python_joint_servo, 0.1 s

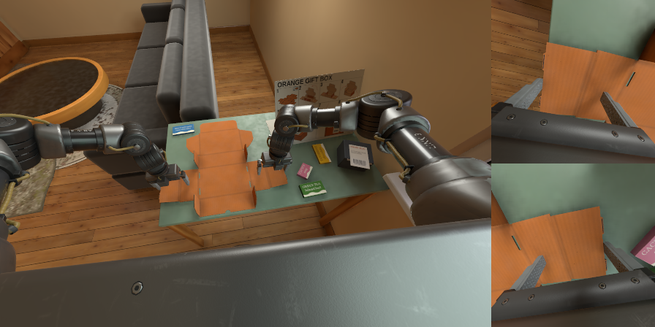R joints 74 22 -105 89 -67 -14 -27, 492 -164 27, 0 3 -100, 6 -100 -3, 110. L joints 78 35 -115 99 -58 -13 -25, 467 265 27, 0 -3 -100, 6 -100 3, 110. Torso joints 785. Base. Head -6 58. Camera 119 -7 706, 53 -5 -85, -10 -99 0
right.servo_j([1.285, 0.387, -1.833, 1.556, -1.165, -0.247, -0.479])
right.gripper.move(0.110)
left.servo_j([1.368, 0.616, -2.011, 1.720, -1.015, -0.230, -0.443])
left.gripper.move(0.110)
torso.move(0.785)
base.move(0.000, 0.000, 0.000)
head.move(-0.103, 1.013)

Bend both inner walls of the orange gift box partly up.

right.servo_j([1.308, 0.382, -1.812, 1.588, -1.188, -0.231, -0.445])
left.servo_j([1.395, 0.614, -1.993, 1.755, -1.039, -0.215, -0.409])
